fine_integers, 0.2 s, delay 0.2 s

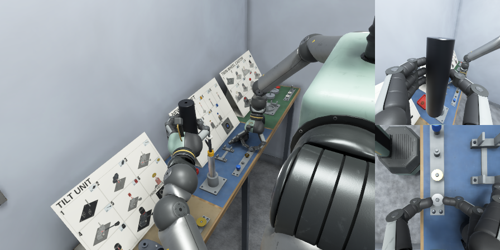R 454 -457 19, -3 43 -90, 100 8 1, 17, tips 0 -18 129, 23 102 129, 0 17 131, -23 100 132. L 476 -31 418, 51 -86 0, -86 -51 -1, 42, tips 0 31 144, 23 -28 146, 0 -29 146, -23 -29 146. Base. Camera 71 464 828, 53 -65 -54, -81 -57 -12
45352,-45691,1934,-18867,-20542,-4284,1715,0,-1800,12936,2303,10228,12903,0,1685,13120,-2303,9995,13159,47583,-3073,41782,15901,-9083,15990,4245,0,3121,14430,2303,-2847,14589,0,-2895,14645,-2303,-2882,14596,0,0,0

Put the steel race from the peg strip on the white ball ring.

45483,-45642,1904,-18862,-20550,-4297,215,0,-1790,12767,2303,9587,13449,0,1113,12829,-2303,9715,13425,47618,-3085,41828,15901,-9078,15989,2757,0,-918,12656,2303,-341,13779,0,-530,13944,-2303,-311,13708,4,-8,4
